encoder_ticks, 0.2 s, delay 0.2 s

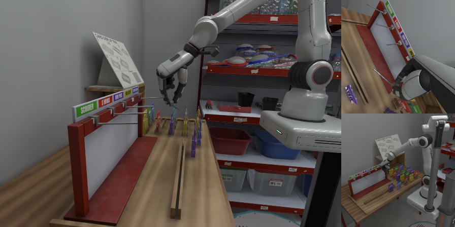R joints -9 7 119 -18 24 -16, 610 66 229, 1 -28 -96, 92 39 -10, 0, tips 21 51 177, 23 81 178, 9 63 89, -14 60 80, -31 59 73. Torso joints 588. Base. Camera 540 823 356, 9 -97 -24, -99 -10 4
1948,2122,3400,1839,2324,1866,0,21,51,177,23,81,178,9,63,89,-14,60,80,-31,59,73,588,0,0,2048

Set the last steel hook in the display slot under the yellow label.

2000,2174,3293,2165,2442,1375,0,23,64,173,25,69,174,9,63,90,-14,60,79,-30,58,73,588,0,0,2048
